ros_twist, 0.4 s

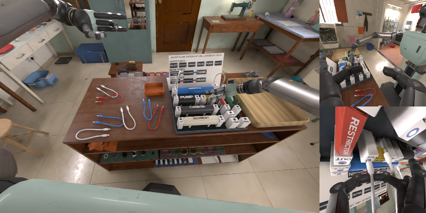R 737 -296 930, 44 62 -65, -70 69 18, 0, tips 0 -11 127, 23 87 140, 0 6 127, -23 83 143. L 598 237 1313, -32 -93 -17, -95 32 1, 43, tips 0 31 129, 23 -102 129, 0 -29 131, -23 -102 129. Base. Head 6 50. Camera 128 11 1476, 63 6 -77, 10 -100 0

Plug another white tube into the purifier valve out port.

right_twist: {linear: {x: 0.014, y: -0.004, z: -0.001}, angular: {x: 0.00, y: 0.00, z: 0.00}}
right_gripper: {position: 0.000}
right_thumb: {thumb_x: 0.000, thumb_y: 0.000, thumb_z: 0.000}
right_index: {index_x: 0.000, index_y: -0.017, index_z: 0.011}
right_middle: {middle_x: 0.000, middle_y: -0.002, middle_z: 0.000}
right_ring: {ring_x: 0.000, ring_y: -0.009, ring_z: 0.005}
left_twist: {linear: {x: 0.000, y: 0.000, z: 0.000}, angular: {x: 0.00, y: 0.00, z: 0.00}}
left_gripper: {position: 0.043}
left_thumb: {thumb_x: 0.000, thumb_y: 0.000, thumb_z: 0.000}
left_index: {index_x: 0.000, index_y: 0.000, index_z: 0.000}
left_middle: {middle_x: 0.000, middle_y: 0.000, middle_z: 0.000}
left_ring: {ring_x: 0.000, ring_y: 0.000, ring_z: 0.000}
cmd_vel: {linear: {x: 0.000, y: 0.000}, angular: {z: 0.000}}
head: {pan: 0.00, tilt: 0.00}
